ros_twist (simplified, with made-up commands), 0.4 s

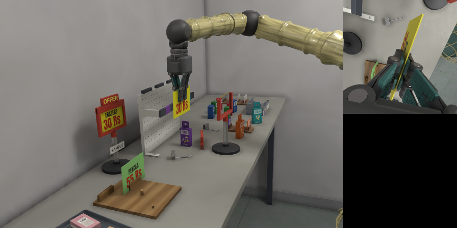R 731 -125 289, 1 1 -100, -95 30 -1, 1. Base. Camera 547 1018 539, 18 -95 -26, -98 -18 -6

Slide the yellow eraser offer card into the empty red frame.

twist: {linear: {x: -0.162, y: -0.193, z: 0.082}, angular: {x: 0.00, y: -0.01, z: -0.02}}
gripper: {position: 0.000}
cmd_vel: {linear: {x: 0.000, y: 0.000}, angular: {z: 0.000}}
